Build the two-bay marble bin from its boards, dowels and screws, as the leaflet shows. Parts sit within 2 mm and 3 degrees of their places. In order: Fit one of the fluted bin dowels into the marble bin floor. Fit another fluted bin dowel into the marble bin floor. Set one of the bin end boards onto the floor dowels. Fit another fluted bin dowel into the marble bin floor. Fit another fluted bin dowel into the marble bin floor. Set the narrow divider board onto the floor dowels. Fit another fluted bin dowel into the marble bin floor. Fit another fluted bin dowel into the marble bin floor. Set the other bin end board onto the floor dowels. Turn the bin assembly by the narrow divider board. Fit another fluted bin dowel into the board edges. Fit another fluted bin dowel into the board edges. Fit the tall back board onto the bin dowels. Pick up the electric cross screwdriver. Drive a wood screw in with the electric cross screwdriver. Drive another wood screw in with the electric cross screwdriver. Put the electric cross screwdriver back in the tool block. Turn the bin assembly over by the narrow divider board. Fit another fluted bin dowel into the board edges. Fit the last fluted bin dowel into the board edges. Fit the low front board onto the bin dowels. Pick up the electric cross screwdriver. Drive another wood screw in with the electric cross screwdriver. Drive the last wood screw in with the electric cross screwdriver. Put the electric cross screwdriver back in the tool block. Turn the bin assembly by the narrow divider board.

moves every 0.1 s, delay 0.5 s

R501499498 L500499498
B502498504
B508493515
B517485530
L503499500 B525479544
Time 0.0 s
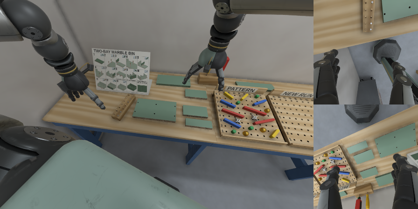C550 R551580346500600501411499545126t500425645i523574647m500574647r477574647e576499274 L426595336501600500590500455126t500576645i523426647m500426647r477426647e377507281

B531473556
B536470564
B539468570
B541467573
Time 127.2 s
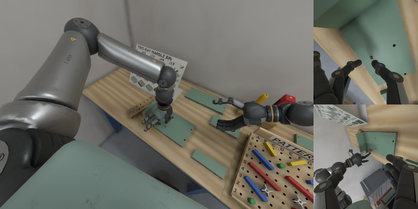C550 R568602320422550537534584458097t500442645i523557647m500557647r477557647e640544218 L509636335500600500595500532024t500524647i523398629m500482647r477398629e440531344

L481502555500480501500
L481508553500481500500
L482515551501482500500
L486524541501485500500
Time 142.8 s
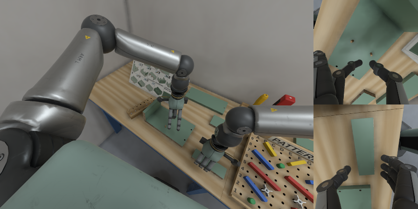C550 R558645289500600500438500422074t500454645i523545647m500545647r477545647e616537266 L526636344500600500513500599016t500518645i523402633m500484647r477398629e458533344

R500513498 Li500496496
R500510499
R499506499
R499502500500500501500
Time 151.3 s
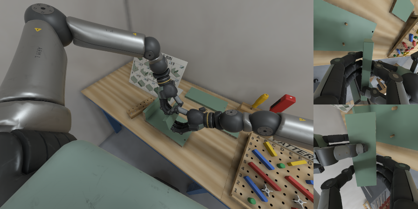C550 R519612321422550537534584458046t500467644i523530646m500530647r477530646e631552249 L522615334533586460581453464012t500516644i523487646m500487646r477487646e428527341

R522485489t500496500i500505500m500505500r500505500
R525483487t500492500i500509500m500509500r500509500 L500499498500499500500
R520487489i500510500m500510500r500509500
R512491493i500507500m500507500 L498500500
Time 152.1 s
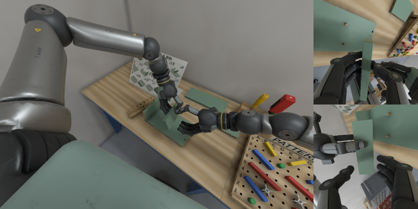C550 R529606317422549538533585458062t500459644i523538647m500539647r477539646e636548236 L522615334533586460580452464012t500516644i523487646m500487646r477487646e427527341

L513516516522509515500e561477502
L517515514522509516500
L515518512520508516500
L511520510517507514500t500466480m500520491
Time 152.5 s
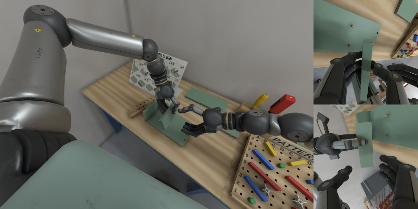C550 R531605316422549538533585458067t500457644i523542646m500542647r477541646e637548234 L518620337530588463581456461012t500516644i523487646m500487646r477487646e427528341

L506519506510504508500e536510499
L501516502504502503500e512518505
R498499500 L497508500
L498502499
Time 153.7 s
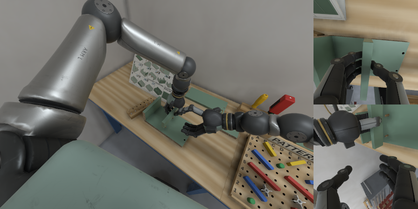C550 R531605316421549538533585458067t500457644i523542646m500542647r477541646e636548235 L525636347496600503577505437012t500516644i523487646m500487646r477487646e464524341

L497506498500500499500
L498504499
L499503499
Lt500467480i500519492m500521490r500520490
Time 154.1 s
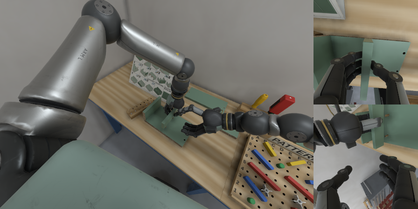C550 R531605316421549538533585458067t500457644i523542646m500542647r477541646e636548235 L525638347497600503577504437012t500516644i523487646m500487646r477487646e463525342

L499500499
hold
hold
hold
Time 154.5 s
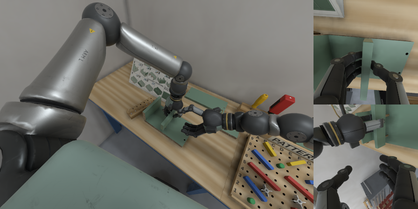C550 R531605316421549538533585458067t500457644i523542646m500542647r477541646e636548235 L524641346498600503577504437012t500516644i523487646m500487646r477487646e463527342

L500501498
L500504498500501499500
L499505498
L499504499
L499504499
L500505499
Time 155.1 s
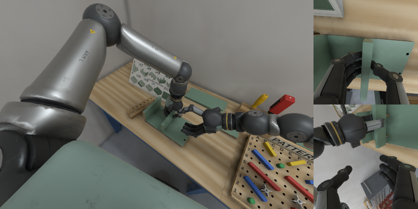C550 R531605316421549538533585458067t500457644i523542646m500542647r477541646e636548235 L524641346498600503577504437012t500516644i523487646m500487646r477487646e463527342

hold
hold
hold
L500505499
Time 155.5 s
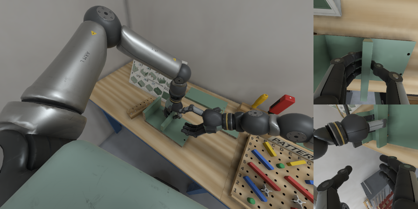C550 R531605316421549538533585458067t500457644i523542646m500542647r477541646e636548235 L524644346499600503577503436012t500516644i523487646m500487646r477487646e463529343

L500509499
L500511499
L500512499
L500514499
L499515499t500466479m500520491r500520491
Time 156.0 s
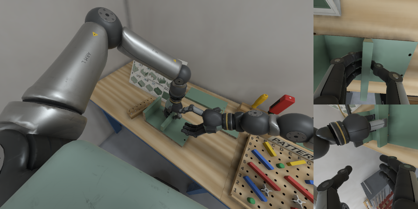C550 R531605316421549538533585458067t500457644i523542646m500542647r477541646e636548235 L524644346499600504577503436012t500516644i523487646m500487646r477487646e463529343

L499516499
L499518500
hold
hold
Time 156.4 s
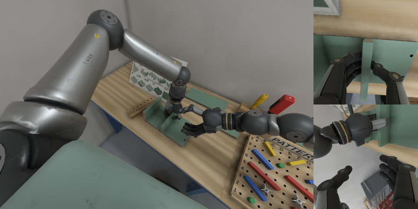C550 R531605316422549538533585458067t500457644i523542646m500542647r477541646e637548236 L525646346499600504577503436011t500516643i523486646m500487646r477487646e464531344

hold
L499508499t500482492i500510497m500511497r500511497
L499501499500501500500t500501500i500501500m500501500r500501500
L499501499i500499500m500499500r500499500
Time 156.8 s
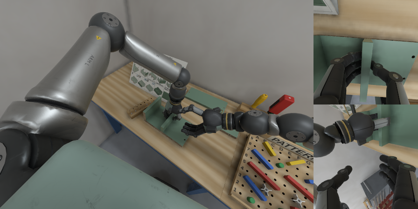C550 R531605317422549538533585458067t500457644i523542646m500542647r477541646e637548236 L525648347499600504577503436011t500515643i523486646m500486646r477486646e465532345

L500500499500500499500
L499493499500499499500t500500499
L499484499i500499500m500499500r500499500
L499475499t500504500i500495500m500495500r500495500
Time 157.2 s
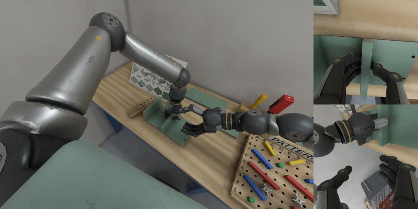C550 R531605317421549538533585458067t500457644i523542646m500542647r477541646e637548236 L525647347499600504577504436012t500515643i523486646m500486646r477486646e464531344

L499473499499500500500t500508501i500493500m500491500r500491500
Lt500509502
L499500499t500506501i500496500m500495500r500495500
Lt500502501
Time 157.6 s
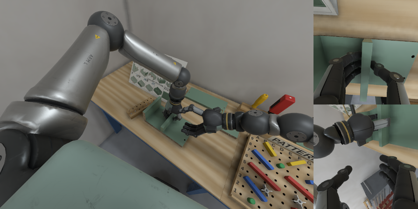C550 R531605316421549538533585458067t500457644i523542646m500542647r477541646e636548235 L524646346499600504577503436017t500518643i523484646m500484646r477484646e463529343

L499502500
Li500499500
hold
Lt500501500
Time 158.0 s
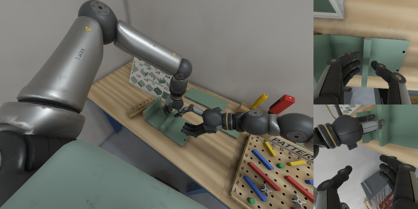C550 R531605316421549538533585458067t500457644i523542646m500542647r477541646e636548235 L524638346499600503577503436028t500523644i523478646m500477647r477478646e461525342

Lt500507503i500489502m500493502r500488503
Lt500524505i500463503m500477504r500464503
Lt500540503i500443496m500461502r500443496
Lt500540499i500440486m500458498r500440486
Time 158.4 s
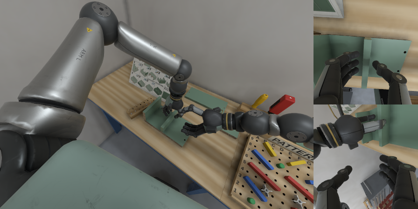C550 R531605316421549538533585458067t500457644i523542646m500542647r477541646e636548235 L524639346499600503577503436032t500525645i523476646m500476647r477476646e461526342

Lt500533496i500458484m500469496r500458484
Lr500479489
Lt500511497i500488492r500487491
Li500491493r500491493
R502499499500500499500 L499499499t500500499m500501500
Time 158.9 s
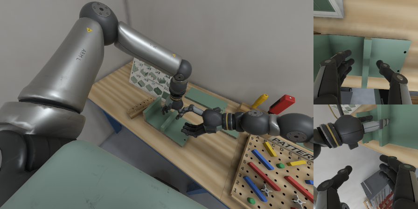C550 R531605316421549538533585458067t500457644i523542646m500542647r477541646e636548235 L524639346499600503577503436068t500542649i523446650m500457651r477446650e461526342

R514498498500502496500 L498494499500499500500t500496499m500505500
R529497497500505492500 L497489500500498500500t500492500i500498498m500508500r500498498
R545496496499509485500e506479473 L494485501500496500500t500490499m500510499r500499499
R555495495499513480500e504472470 L491483502500495500500t500490499m500510499
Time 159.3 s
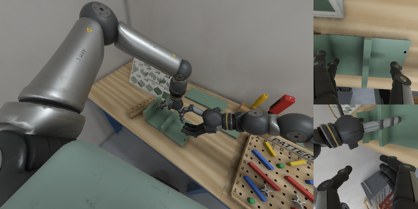C550 R531605316421549538533585458067t500457644i523542646m500542647r477541646e636548235 L524639346499600503577503436126t500574646i523403634m500426647r477402633e461526342

R558494495499515476500e501472475 L487484504500495500500t500491499m500511499
R557494495498517473500 L484487505500495500500t500493500m500511500
R557494496498518471500 L482490506500494500500t500494500m500511500
R557495497498518471500 L481492507500494500500t500494500m500511500
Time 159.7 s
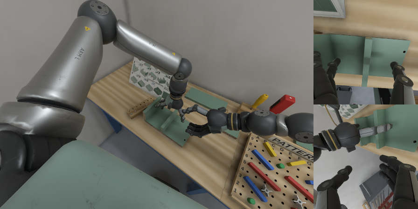C550 R540605315428556541538581456067t500457644i523542646m500542647r477541646e638543227 L524636346499600503578503438119t500569645i523398630m500433647r477398630e459524342

R558495497498517472500e490472512 L481493508500493499500t500493500m500512500
R557495496498516474500e489474514 L481495507499493499500t500492500m500512500
R554495496499514477500e491481512 L481496507499493500500t500492500m500512500e485497498
R548496497499511482500e494488509 L481496507500493500500t500491500m500512500
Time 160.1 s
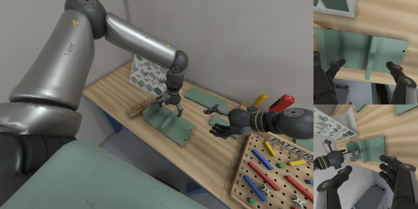C550 R565603313463577552552564443067t500457644i523542646m500542647r477541646e638532219 L518630348499600503583503444097t500560645i523398629m500446646r477398629e452521342

R536497497499508488500 L481496507500492500500t500491500m500512500
R522498498500504493500 L481497507500492500500t500491500m500512500e481508501
R510499499500502497500 L480498507500492500500t500491500m500512500e480513502
L480499507500492500500t500491500m500512500e481511501
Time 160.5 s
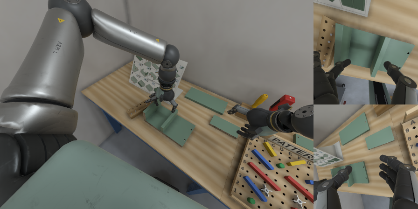C550 R591601311507584553557541428067t500457644i523542646m500542647r477541646e635522221 L510627352500600502588501453076t500553645i523398629m500459646r477398629e444520341

R499499499500500499500 L481499507500492500500t500490500m500505500
L481499507500492500500t500489500m500505500
L481499507500492500500t500488500
L480499507500491500500t500487499
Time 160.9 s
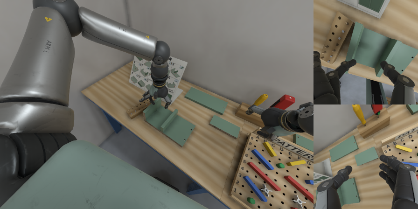C550 R605601310524583551555532423067t500457644i523542646m500542647r477541646e634521221 L502626356499600502593501464054t500544645i523398629m500472646r477398629e435522341

L480500507500491499500t500490500m500501500
L481501507500492499500t500491497i500502502m500515495r500502502
L481501507500493500500t500499500i500499500m500501500r500500499
L481502507500493500500t500498500m500498501
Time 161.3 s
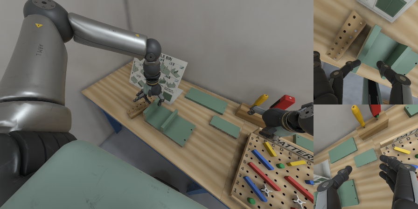C550 R605601310525582551555531423067t500457644i523542646m500542647r477541646e634521222 L494626359499600501597501475035t500533645i523398629m500481646r477398629e427524340

L481503507500492500500t500496499i500501500m500502499r500500499
L481503507500492500500t500485495i500504503m500519491r500501501
L482504508500493500500t500499501i500499499m500497501r500496497
L482505507499494500500t500501502i500498498m500492503r500497498
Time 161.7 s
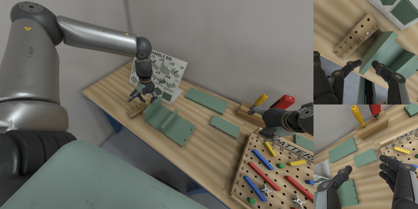C550 R605601310525582551555531423067t500457644i523542646m500542647r477541646e634521222 L486626363500600501599500488017t500522644i523398629m500488645r477398630e420526338

L483508506499494500500i500495495r500496496e494503498
L484510506500494500500t500503501
L486512505501495500500t500501500
L488514504500496500500
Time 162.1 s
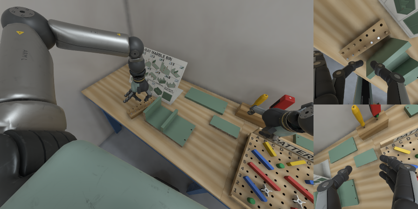C550 R605601310525582551555531423067t500457644i523542646m500542647r477541646e634521222 L479628366500600501600500498010t500518643i523401632m500491644r477402633e415528337

L493515502500496500500i500496496e500513503
L497514501e499515503
L499511499500499500500e501512503
L499507499
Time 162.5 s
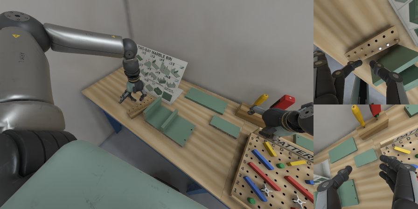C550 R605601310525582551555531423067t500457644i523542646m500542647r477541646e634521222 L470632370500600500600500508018t500519645i523402633m500483647r477398630e410531336

L500503499i500494494
L500500499
hold
Li500496496
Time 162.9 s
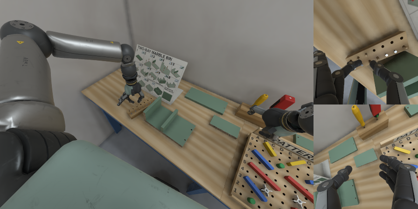C550 R605601310525582551555531423067t500457644i523542646m500542647r477541646e634521222 L468639371500600500599500512019t500519645i523402633m500483647r477397629e409536336

hold
hold
hold
hold
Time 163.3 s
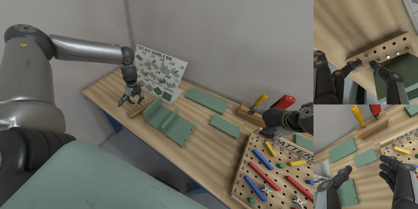C550 R605601310525582551555531423067t500457644i523542646m500542647r477541646e634521222 L468640371500600500599500513019t500519645i523402633m500483647r477397629e409537337

L501499499i500496496
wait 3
L499504499i500496496
L499509499
L499511500501499500500
L499511500
L500510500i500496496e503511503
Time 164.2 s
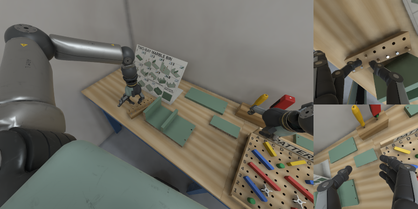C550 R605601310525582551555531423067t500457644i523542646m500542647r477541646e634521222 L468640371500600500599500513019t500519645i523402633m500483647r477397629e410537337

L500508499e500513502
L499505499e500508501
L499502499
L500501499i500496496
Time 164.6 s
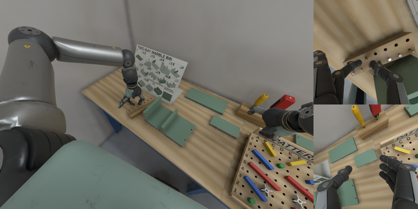C550 R605601310525582551555531423067t500457644i523542646m500542647r477541646e634521222 L468645371500600500599500513019t500519645i523402633m500483647r477397629e410539337

hold
hold
hold
L500499499500501500500t500497500i500495495m500504500
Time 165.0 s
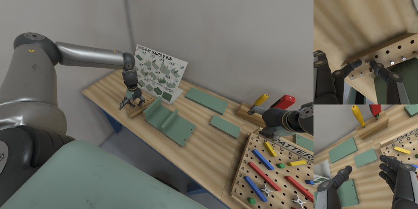C550 R605601310525582551555531423067t500457644i523542646m500542647r477541646e634521221 L468647371500600500599500513019t500519645i523402633m500483647r477397629e410542337

Lt500495500m500505500
Lm500505500
Lt500495500m500505500
L500499499500499500500t500495500m500505500
Lt500495500m500505500
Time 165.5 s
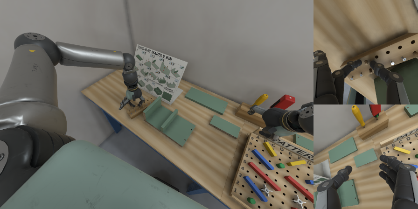C550 R605601310525582551555531423067t500457644i523542646m500542647r477541646e634521222 L468647372500600500599500513018t500519645i523403634m500483647r477397629e410542338

Lt500495500m500506500
Lt500498499i500496496m500505498r500501501
Lt500495497i500498499m500510495r500504504
Li500503502m500511494r500506505
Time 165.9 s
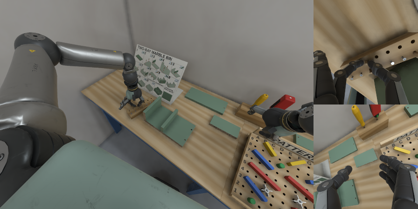C550 R605601310525582551555531423067t500457644i523542646m500542647r477541646e634521222 L468647372500600500599500513007t500513645i523402633m500489647r477397629e410542338

Lt500492497i500505504m500512495r500506505
Li500506505m500511496r500506505
L500498499i500507505m500510496r500506505
L500492499r500507505
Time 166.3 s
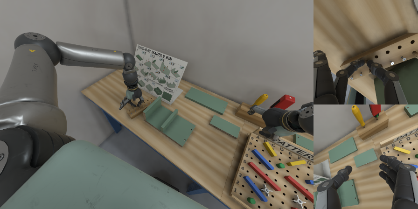C550 R605601310525582551555531423067t500457644i523542646m500542647r477541646e634521222 L468647372500600500599500513004t500512645i523402633m500491647r477398630e410542338

L500486499
L499482499i500504502m500511495r500504503
L500479499i500504502r500505503
L501473498i500504502r500505503
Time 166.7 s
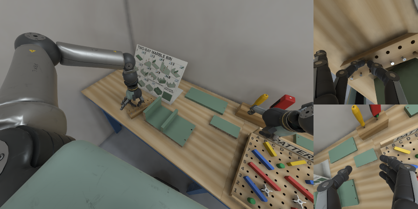C550 R605601310525582551555531423067t500457644i523542646m500542647r477541646e634521222 L468647372500600500599500513003t500512645i523408638m500491647r477405635e410542338

L504466496i500505503r500502501
L511459490500499500500i500505503r500502501e504480498
L521456482r500502501e511471499
L532463474500498501500e520472503
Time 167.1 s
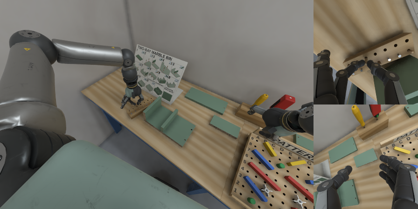C550 R605601310525582551555531423067t500457644i523542646m500542647r477541646e634521222 L468640372500600500599500513003t500512645i523413641m500491647r477411640e409539337

L539476468i500501500r500503501e527474505
L543489465499498501500e533480508
L544498464499497500500r500503501e537488510
L544505463500497500500i500502500r500504502e539494511
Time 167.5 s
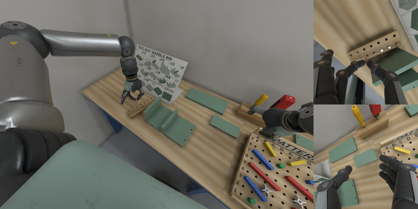C550 R605601310525582551555531423067t500457644i523542646m500542647r477541646e635521221 L473624368501600501599499514003t500512645i523418644m500491647r477415642e409531335

L544509464500498500500e542498511
L544512464500498500500e545502511
L544513466500498499500e547505509
L543513466500498499500e549506506
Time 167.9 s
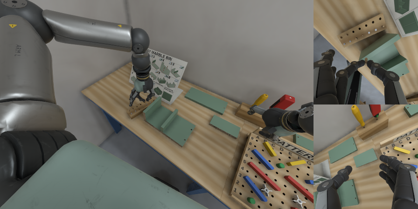C550 R605601310525582551555531423067t500457644i523542646m500542647r477541646e634521222 L491618353499600500598500518003t500512645i523420644m500491647r477418643e422522338

L543514465500497500500e553507503
L542515466
L541518467500498500500
L535523471
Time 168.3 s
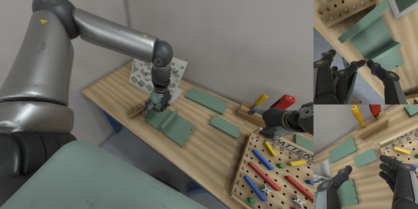C550 R605601310525582551555531423067t500457644i523542646m500542647r477541646e634521222 L510623337500600501598500521003t500512645i523422644m500491647r477421645e442522342

L527527478500499499500
L514524488
L504518496
L499509499
